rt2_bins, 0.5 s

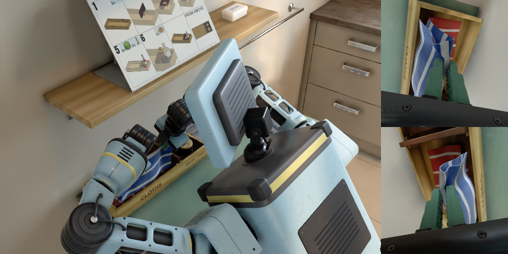R 506 47 188, 49 0 -87, -87 1 -49, 8. L 507 211 188, 49 0 -87, 87 1 49, 8. Base. Camera -288 710 1052, 56 -56 -61, -73 -68 -4

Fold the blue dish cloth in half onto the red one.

0 163 128 124 129 121 128 236 163 129 124 129 120 128 236 128 128 128
